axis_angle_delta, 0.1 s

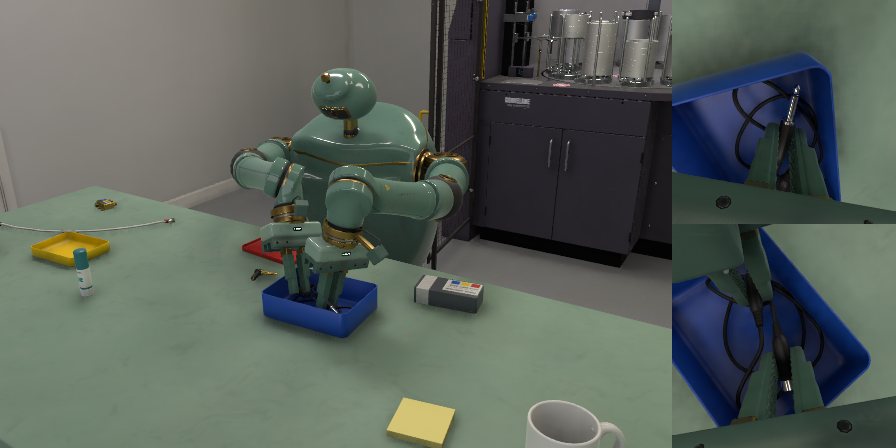R 735 150 863, 40 35 -85, 85 -49 19, 14. L 760 223 862, 9 -20 -98, 86 -47 17, 12. Camera 1623 710 1387, -82 -44 -36, -46 88 -3

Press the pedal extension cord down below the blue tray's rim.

right position: 0.1 0.0 -1.6; rotation: -0.43 0.88 0.18 0.6; gripper: 0.0
left position: 0.0 0.0 -1.7; rotation: -0.05 0.99 0.09 0.9; gripper: 0.0
